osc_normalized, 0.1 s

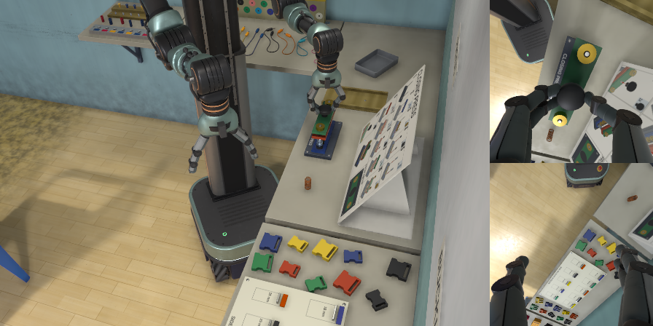R 620 -170 322, 0 0 -100, 0 100 0, 126, tips 0 -75 146, 12 74 147, -12 74 147. L 309 243 136, 0 0 -100, 35 94 0, 33, tips 0 26 145, 12 -23 146, -12 -24 147. Base. Camera 1472 -334 1102, -71 18 -68, 31 95 -8

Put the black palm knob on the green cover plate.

[0.000, 0.000, 0.000, 0.000, 0.000, 0.000, -1.00, 0.000, 0.000, 0.000, 0.000, 0.000, 0.000, 0.000, 0.000, 0.000, 0.004, -0.001, -0.002, 0.006, 0.001, -0.334, 0.72, 0.000, 0.000, 0.000, 0.000, 0.000, 0.000, 0.000, 0.000, 0.000, 0.000, 0.000, 0.000]
